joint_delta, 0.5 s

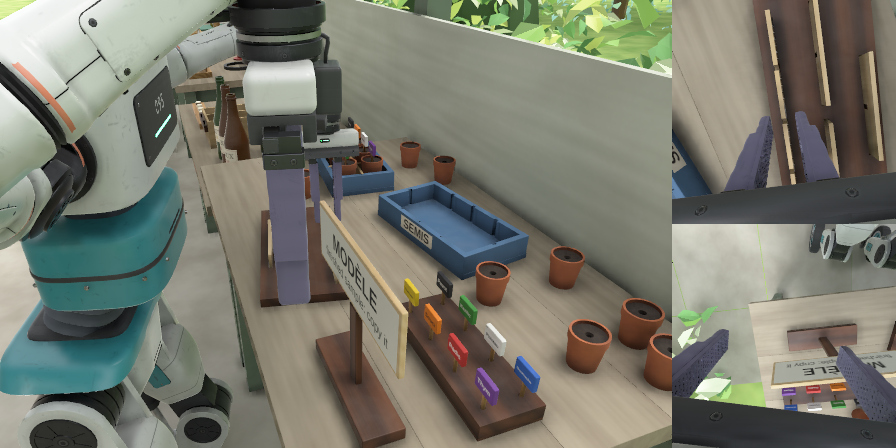R joints 142 69 -105 108 -61 115 -136, 340 -350 324, 0 0 -100, 0 100 0, 128. L joints 104 50 -109 119 -81 68 -22, 395 151 84, 1 -21 -98, -100 -4 0, 28. Torso joints 372. Base. Camera 353 -748 563, 6 87 -49, 100 -8 -2

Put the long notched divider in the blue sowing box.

L472496487497467476508500 B500500500
